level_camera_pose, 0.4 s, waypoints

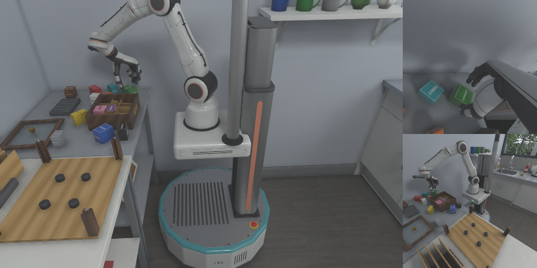R -413 577 1388, 1 100 -1, 62 1 79, 69, tips 21 21 176, 34 111 178, 9 111 178, -14 57 93, -30 55 84. Base. Camera 1441, -1 55 83, 100 1 0
R397644597501600499562501579069t500500500i500500500m500500500r500500500l500500500 B500500500

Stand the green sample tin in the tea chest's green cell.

R397648597501600499562500579064t500506500i500498500m500498500r500500499l501500499
